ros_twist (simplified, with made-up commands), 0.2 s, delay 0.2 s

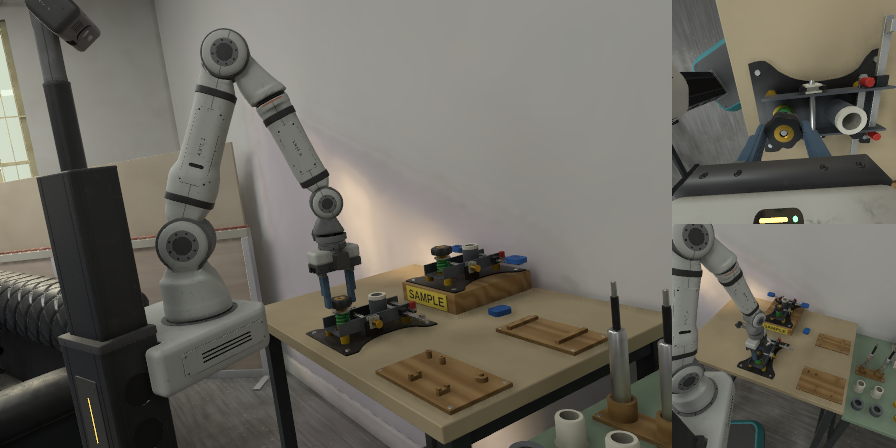R 279 -220 91, 0 0 -100, 91 -41 0, 49. Base. Camera -601 -961 417, 77 63 -13, 61 -78 -14

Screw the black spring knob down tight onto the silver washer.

twist: {linear: {x: 0.000, y: 0.000, z: 0.000}, angular: {x: 0.00, y: 0.00, z: -2.06}}
gripper: {position: 0.039}
cmd_vel: {linear: {x: 0.000, y: 0.000}, angular: {z: 0.00}}
